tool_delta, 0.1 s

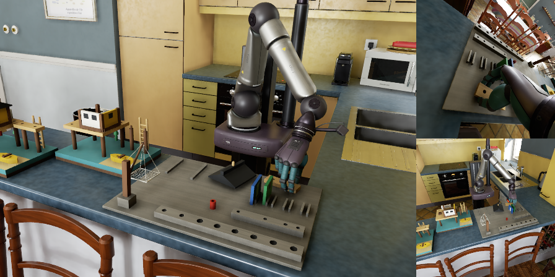R 260 471 856, 0 100 0, -63 0 -77, 31, tips 15 23 124, 24 68 126, 6 69 125, -9 40 59, -21 40 53. Base. Camera 496, 1 36 93, 100 -3 0

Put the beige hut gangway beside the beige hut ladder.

R498501476500500500485t501513497i499493499m500495499r500501499l500501499 B500500500
